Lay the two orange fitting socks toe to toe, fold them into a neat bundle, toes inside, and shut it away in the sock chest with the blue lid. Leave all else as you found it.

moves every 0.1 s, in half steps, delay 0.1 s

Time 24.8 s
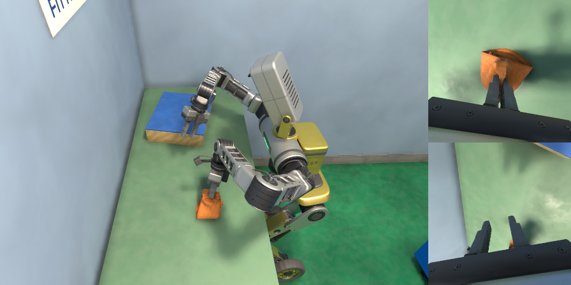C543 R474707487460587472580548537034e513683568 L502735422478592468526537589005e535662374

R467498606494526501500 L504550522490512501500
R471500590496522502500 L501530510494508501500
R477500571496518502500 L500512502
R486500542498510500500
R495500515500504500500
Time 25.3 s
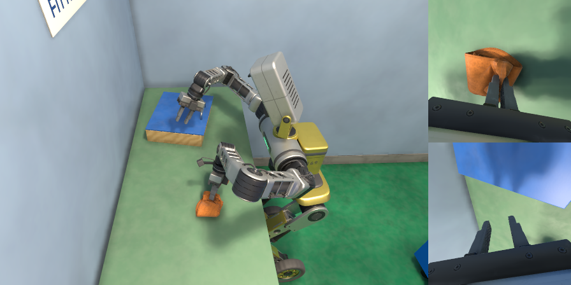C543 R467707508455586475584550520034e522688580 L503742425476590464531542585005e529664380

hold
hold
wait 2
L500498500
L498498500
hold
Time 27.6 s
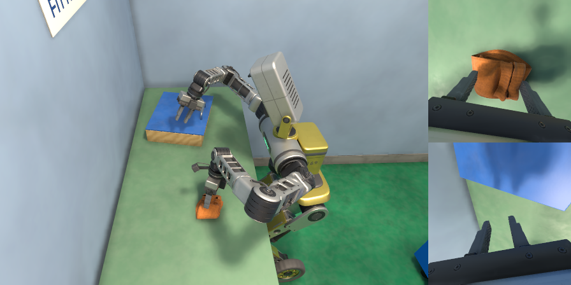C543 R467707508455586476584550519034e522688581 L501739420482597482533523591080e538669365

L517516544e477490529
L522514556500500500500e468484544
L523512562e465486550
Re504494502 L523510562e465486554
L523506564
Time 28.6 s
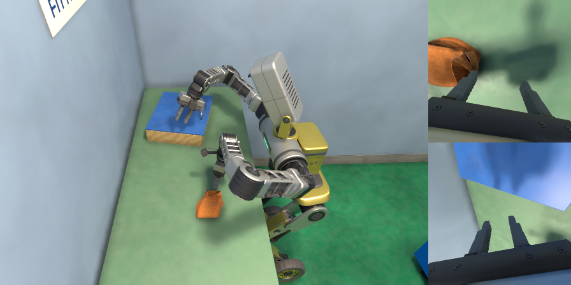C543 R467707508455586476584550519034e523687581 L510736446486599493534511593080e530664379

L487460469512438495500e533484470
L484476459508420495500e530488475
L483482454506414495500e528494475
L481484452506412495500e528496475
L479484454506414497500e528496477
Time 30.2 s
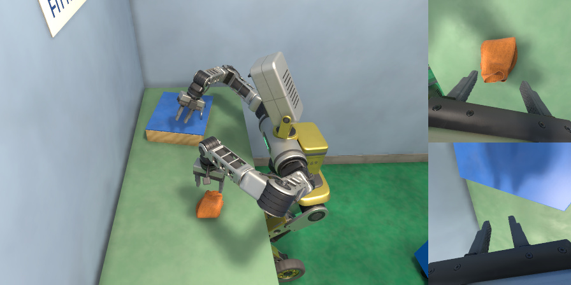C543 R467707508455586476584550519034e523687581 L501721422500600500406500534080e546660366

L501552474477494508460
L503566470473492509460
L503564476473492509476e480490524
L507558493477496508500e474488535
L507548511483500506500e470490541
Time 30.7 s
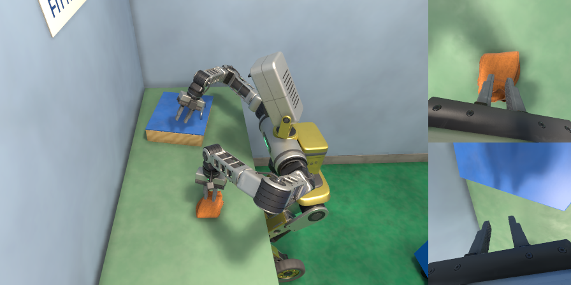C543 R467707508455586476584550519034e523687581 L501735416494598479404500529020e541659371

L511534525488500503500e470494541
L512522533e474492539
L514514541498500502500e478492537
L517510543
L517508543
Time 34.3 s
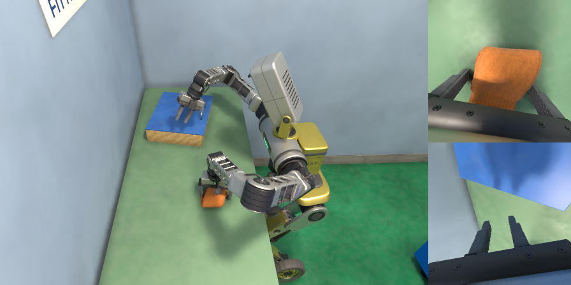C543 R467707508455586476584550519034e523687581 L507748432500600500401500517110e535665372

L500500500500500500460
L500502500500500500460
L500502500500500500460
L500502500500500500490
L500500500500500500490
L500500500500500500490
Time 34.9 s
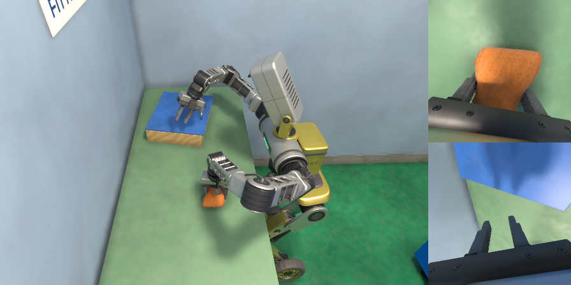C543 R467707508455586476584550519034e523687581 L507748432500600500401500517070e535665372

L500498500500500500490
L500494500500502500490
L500478500500510500490
L498462500500518500490
L492450499498530502490
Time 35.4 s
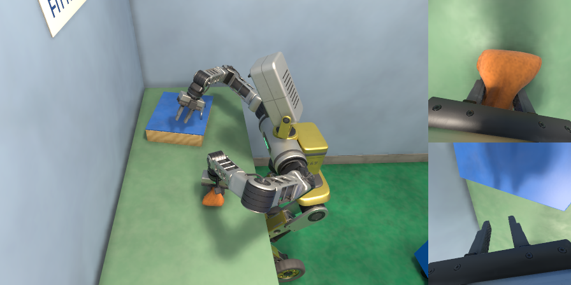C543 R467707508455586476584550519034e523687581 L507745432500600500402500521041e536664371

L486446499498542502490
L486462499498550502490
L488482499498554502490e500502496
L488494497498556502490e498506496
L486496499498556504500e496510496
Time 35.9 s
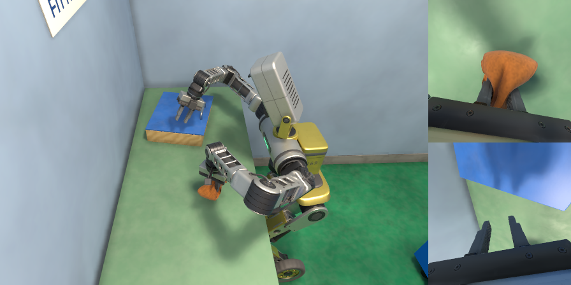C543 R467707508455586476584550519034e523687581 L504736432498600499419499559018e537664370

L486500499498556504500e494512497
L484500500498556502500
L484500500498556502500
L482500498498556504500
L482500500498558504500
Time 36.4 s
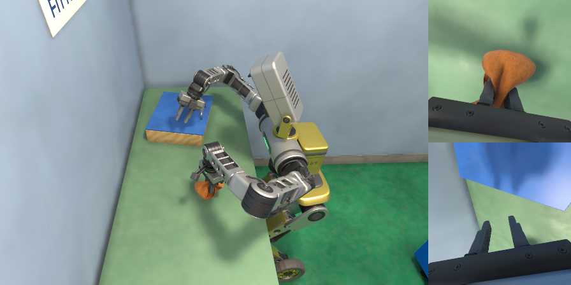C543 R467707508455586476584550519034e523687581 L500736432495600500454498589017e535668369

L482500500498558504500e494510499
L484500500498556502500e496508498
L484500500498556502500e496510498
L482502500496558504500
L484502500498554504500
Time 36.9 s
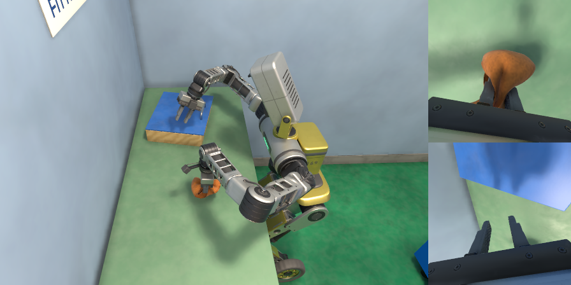C543 R467707508455586476584550519034e523687581 L495736432492600502509499600017e533672368

L490500499498534502500
hold
hold
hold
hold
hold
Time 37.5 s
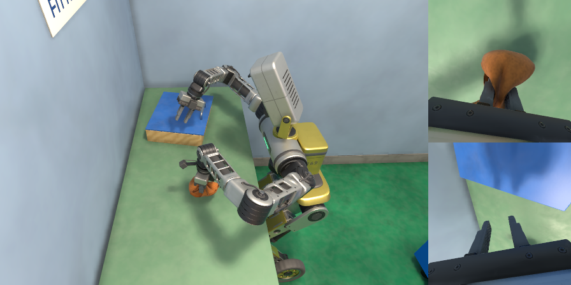C543 R467707508455586476584550519034e523687581 L493736431491600502529500596017e533673367

B500500499
B499500491
B497500476
L500500502 B495500459
B493500445
R500500502 L500500502500502500500 B492501436
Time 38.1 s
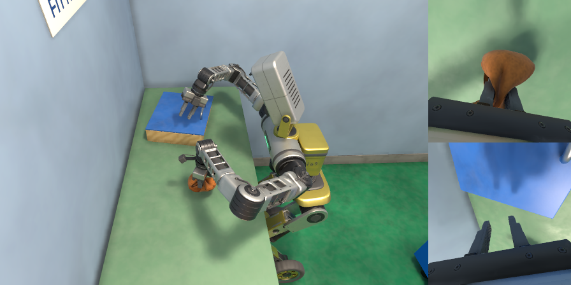C543 R474707521452586481586550510034e537687587 L491736442491600503539500592017e524673374

L500500502 B492501432
R502500502 B492501433
B492500439
R500500500 B494500449
B496500464
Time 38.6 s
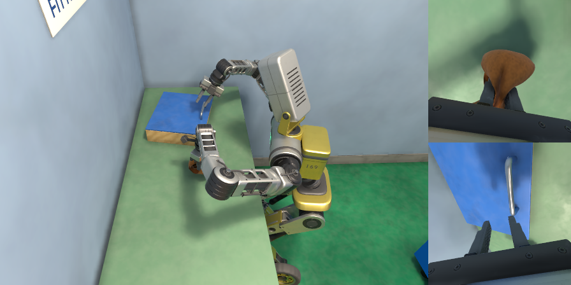C543 R493707547449586492586550490034e569688596 L492736465492600505560500580017e507673392

B498500481
R498500496 L500500498
hold
L500500498
hold
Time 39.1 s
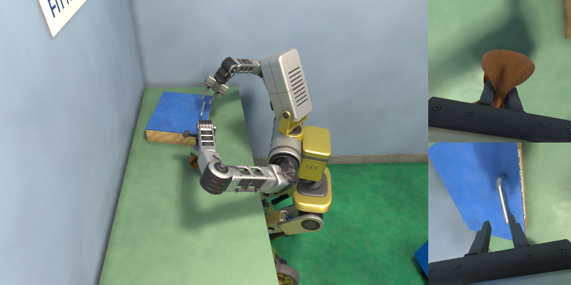C543 R495707549449586494586550487034e573687596 L492736468493600505562500578017e505673394

hold
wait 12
R496526500
R490550499
R482560500
R478556498
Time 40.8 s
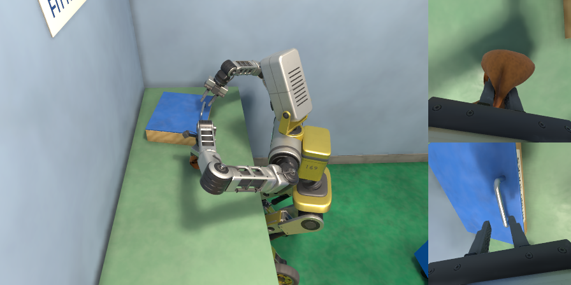C543 R494714549449586494586550487034e573691597 L492736468493600505562500578017e505673394

R479546496
R481534496
R488518499
hold
hold
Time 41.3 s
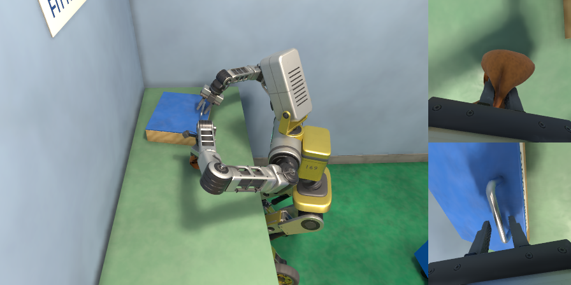C543 R489723549449586494586550487034e571693597 L492736468493600506562500578017e505673394

hold
R500500500500500500475
hold
hold
hold
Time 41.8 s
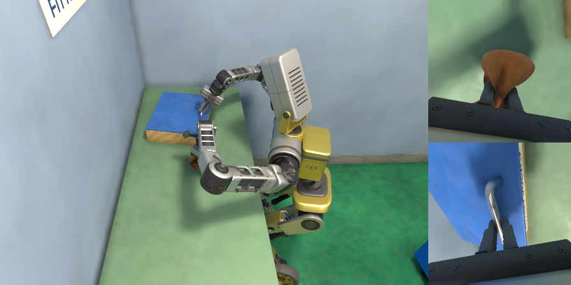C543 R490723549449586494586550487012e571693597 L492736468493600506562500578017e505673394

R498496500
R498488500500500502497
R494478501500500504505
R490462501501500508500
R484446502501500512500 L500498502
R476430503503498514500 L503488512502500504500
R468420505504498516500e489470489 L505476526507500507500
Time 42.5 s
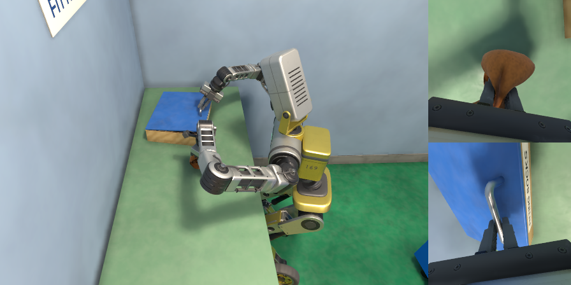C543 R488714549445583495583554487012e570690596 L492735469492600506562500578017e506672395

R456412507502498520500 L508462541509502511500
R448412507504498520500 L511452551511502513500
R441414508504498520500 L512446557512500515500
R437418509504498520500 L510444557514500517500
R435426509504498520500 L509444563514502517500e512464535
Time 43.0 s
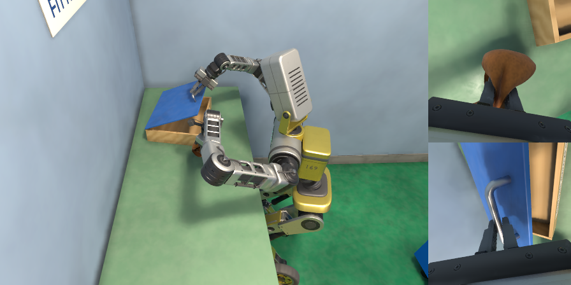C543 R478694551434575497575565488012e565684592 L494725479482598514562500578017e506667400

R435434509504498520500 L505448566516502516500
R439444508504498516500 L497460571514500515500
R445456508503498514500 L489472571511500513500
R456468507503498512500 L485484564509500511500
R468478503503498510500 L483492552507500509500
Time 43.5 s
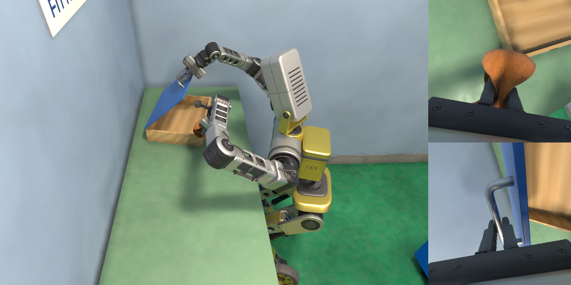C543 R462678553424565498565575489012e557679585 L495713497469592525563500578017e508660411

R482488502 L489496529
hold
hold
hold
hold
hold
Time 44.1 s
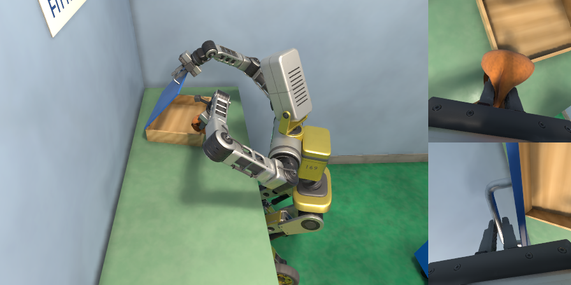C543 R457675554422562499562578490012e555678584 L492712504465590528562500578017e508660417

L493498525505502506500
L481494552507502509500e504494540
L474492573509500511500
L468490582511500513500
L460500583509500511500
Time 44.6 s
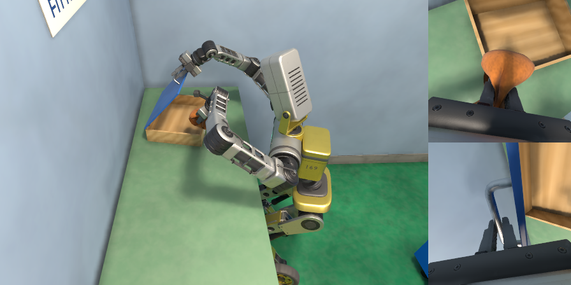C543 R457675554422562499562578490012e555678584 L487711518459585533563500578017e508660427

L452508579507500509500
L445518572
L443528566
L446544556
L452560545
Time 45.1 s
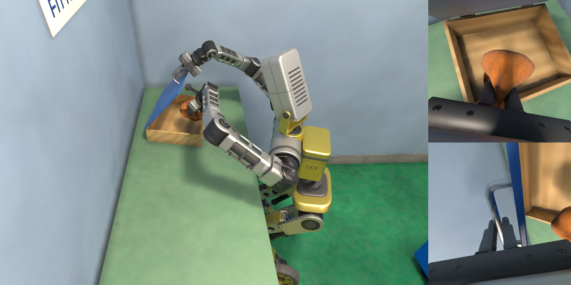C543 R457676554422562499562578490012e555678584 L475715535456582535562500578017e508666442

L465576530
L476584517
L485584506
L492578501
L496564500
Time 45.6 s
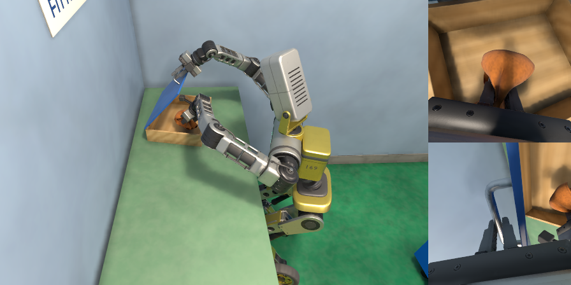C543 R457676554422562499562578490012e555678584 L467738541455582536562500578017e504681451

L496546500
L498524500
hold
hold
hold
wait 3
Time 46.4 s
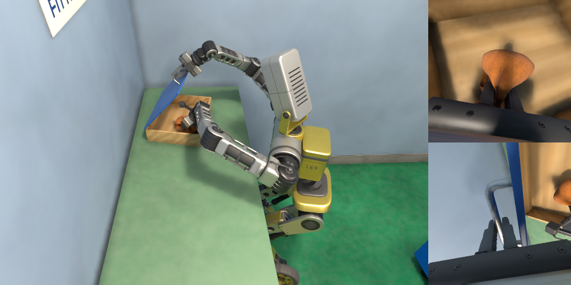C543 R457676554422562499562578490012e555678584 L467743541455582536563500578017e504684452

L500506496500500500540
L500504496500500500540
L498500498498500500540
L500492500500500500533
L506476497
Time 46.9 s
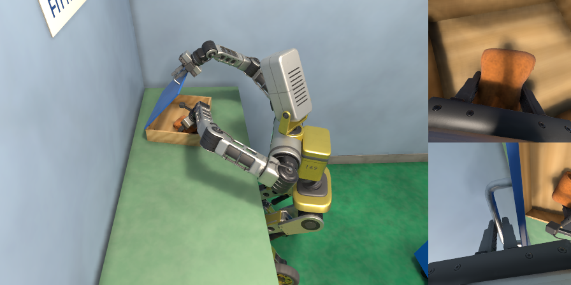C543 R457676554422562499562578490012e555678584 L467743541455582536563500578090e504683451

L512456495
L521432492e511454489
L527418487498500498500
L539414472496500496500
L552422454493500493500
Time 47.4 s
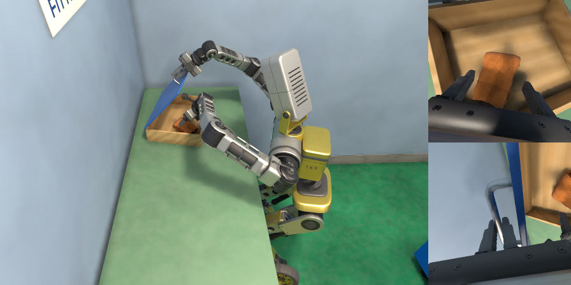C543 R457676554422562498562578490012e555678584 L472728538456582536563500578090e506675448

L560432437493500489500
L563442427491500487500
L562450417489500487500
L559456413489500487500
L554464406489500487500
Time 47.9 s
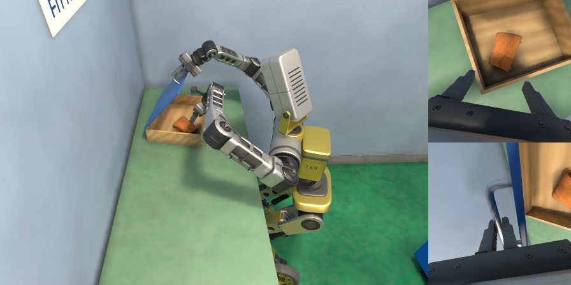C543 R457676554422562498562578490012e555678584 L489710518465589529563500578090e508661430

L548470404489500487500e510476425
L541474411491498487500e513482430
L534478426493498489500e510490443
L519488456495500492500e505496467
hold
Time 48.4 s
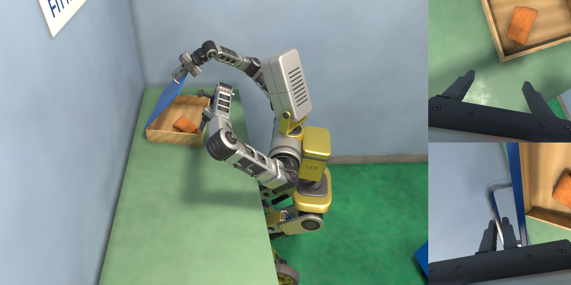C543 R457676554422562498562578490012e555679584 L499704499472593522563500578090e510657415

L500502498498500498500
hold
R502500500
R510508497500498498500
R524516496499500494500
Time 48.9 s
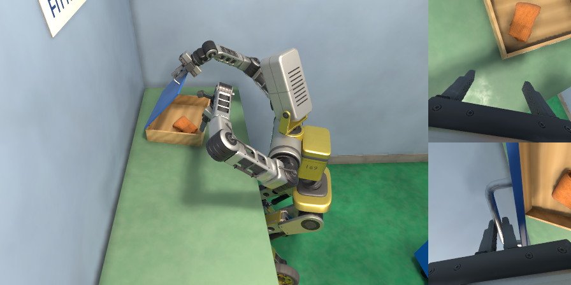C543 R458676554422562498562578490012e555679584 L499704498474594521563500578090e510657414

R544532493499500488500
R557546490501500486500
R567562489498498482500
R571574488498498480500
R567582489498498480500e539520526
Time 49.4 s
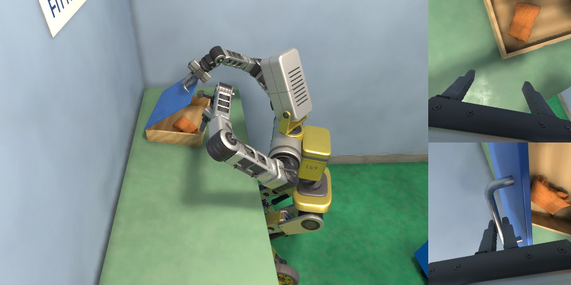C543 R473689551430571496571569488012e563683591 L499704498474594521563500578090e510657414

R561586492500500480500
R553586492500500480500
R546584493500498480500
R534576494498498484500
R524564497499500486500
